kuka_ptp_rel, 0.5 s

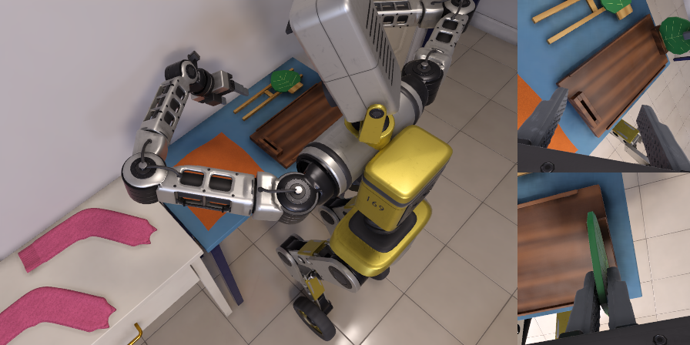R joints 86 79 -86 124 -91 90 -134, 345 -318 904, 0 0 -100, -1 -100 0, 9. L joints 106 44 -99 100 129 -62 4, 438 61 1014, -6 -62 -78, -68 -55 49, 70. Torso joints 360. Base. Camera -206 489 1796, 43 -32 -84, -69 -72 -8

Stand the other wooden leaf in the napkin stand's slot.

R: PTP_REL {A1 6.43, A2 -1.71, A3 3.32, A4 -1.44, A5 6.31, A6 7.26, A7 0.73}
R: GRIP(45.4)
L: PTP_REL {A1 2.41, A2 0.26, A3 -2.17, A4 -0.55, A5 2.27, A6 -1.48, A7 1.86}
L: GRIP(43.7)
SET_torso({t1 2.8})
